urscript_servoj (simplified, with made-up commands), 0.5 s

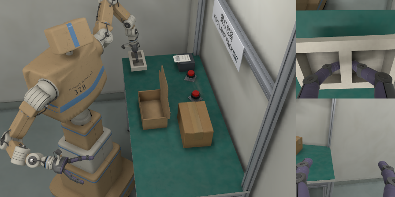R joints -29 24 53 131 -49 6 133, 365 -411 1068, 95 31 -7, 31 -94 15, 126, tips 0 -74 146, 0 74 147. L joints 49 127 -103 117 -31 -1 25, 52 613 880, 11 8 -99, -59 81 0, 16, tips 0 17 146, 0 -16 146. Torso joints 530. Base. Camera 1021 -1052 2340, -34 64 -69, 89 46 -1
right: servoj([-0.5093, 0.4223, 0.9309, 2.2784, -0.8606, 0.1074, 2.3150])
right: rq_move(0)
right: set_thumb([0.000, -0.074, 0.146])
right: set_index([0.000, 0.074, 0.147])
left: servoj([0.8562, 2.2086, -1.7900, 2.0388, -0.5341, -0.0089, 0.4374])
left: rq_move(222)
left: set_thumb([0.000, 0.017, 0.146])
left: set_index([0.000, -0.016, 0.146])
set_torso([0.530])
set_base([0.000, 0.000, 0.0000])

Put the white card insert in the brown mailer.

right: servoj([-0.5336, 0.4263, 0.8974, 2.2575, -0.8210, 0.1164, 2.2844])
left: servoj([0.6762, 2.1656, -1.7773, 2.0338, -0.3681, -0.0061, 0.4788])
left: rq_move(252)
left: set_thumb([0.000, 0.008, 0.142])
left: set_index([0.000, -0.004, 0.141])
set_torso([0.558])
